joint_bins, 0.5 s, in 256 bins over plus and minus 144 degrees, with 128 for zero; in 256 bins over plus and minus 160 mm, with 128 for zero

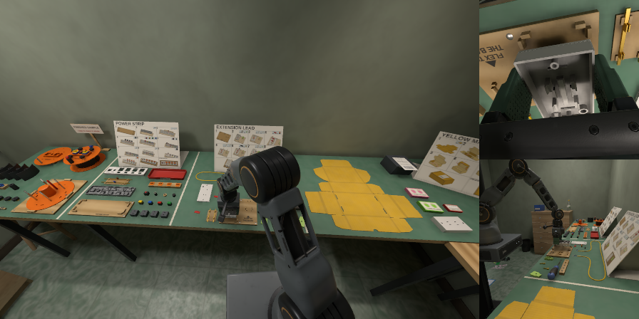R joints -26 35 110 0 35 32, 447 186 62, -1 0 -100, 11 99 0, 67. Torso joints 508. Base. Camera 24 161 745, 75 -4 -66, -6 -100 0

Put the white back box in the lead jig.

128 129 128 128 127 128 154 128 128 128 128
